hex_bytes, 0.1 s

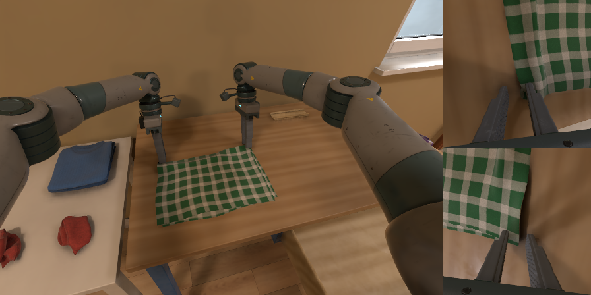R 99 522 617, 6 96 -26, -24 26 93, 28. L -214 522 534, 7 96 -25, 24 -26 -93, 28. Base. Head -14 41. Camera 1385, 0 66 75, 100 0 0

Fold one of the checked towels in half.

800800800800800800C71800800800800800800C70800800800800800
